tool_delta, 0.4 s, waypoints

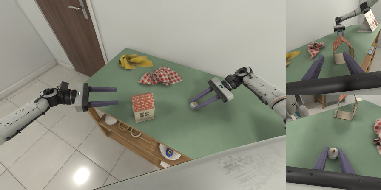R 292 548 362, -72 66 -19, -26 0 97, 36. L -137 455 349, 94 26 24, 24 0 -97, 70. Base. Head -14 52. Camera 1348, 0 79 61, 100 0 0

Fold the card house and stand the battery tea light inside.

R519503504500500500492 L500500500500500500500 B500500500 E500500
